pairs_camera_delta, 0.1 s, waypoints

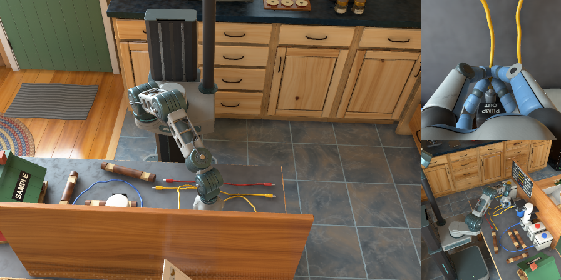R -7 300 1559, -1 65 76, 67 57 -47, 5, tips 0 -9 157, 10 0 159, 0 15 155, -16 0 155. Base. Camera 1401, 1 -68 -73

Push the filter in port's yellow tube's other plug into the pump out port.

position x=+0 y=+3 z=-2 rotation rx=+0.0 ry=+0.2 rz=-0.1 grip=-5 thumb thumb_x=+0 thumb_y=+31 thumb_z=-22 index index_x=-44 index_y=+0 index_z=-40 middle middle_x=+0 middle_y=-36 middle_z=-29 ring ring_x=+38 ring_y=+0 ring_z=-30 | base forward=+0 left=+0 turn_left=+0.0
